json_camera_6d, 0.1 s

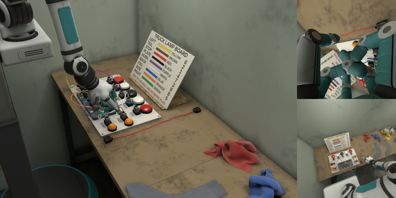R -137 40 1251, 48 63 61, -54 -33 77, 28, tips 0 -35 147, 25 -10 108, -4 -6 134, -15 20 147, 20 6 93. Base. Camera 894, 1 -84 -54
{"arm": {"position": [-0.137, 0.040, 1.251], "rotation": [-0.689, 0.702, -0.179, -0.539, -0.331, 0.775], "gripper": 0.028, "thumb": [0.000, -0.035, 0.147], "index": [0.025, -0.010, 0.108], "middle": [-0.004, -0.006, 0.134], "ring": [-0.015, 0.020, 0.147], "little": [0.020, 0.006, 0.093]}, "base": [0.000, 0.000, 0.000]}

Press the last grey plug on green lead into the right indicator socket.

{"arm": {"position": [-0.107, 0.018, 1.219], "rotation": [-0.715, 0.665, -0.217, -0.545, -0.336, 0.768], "gripper": 0.029, "thumb": [0.000, -0.035, 0.147], "index": [0.025, -0.010, 0.108], "middle": [-0.004, -0.006, 0.134], "ring": [-0.015, 0.020, 0.147], "little": [0.019, 0.007, 0.094]}, "base": [0.000, 0.000, 0.000]}
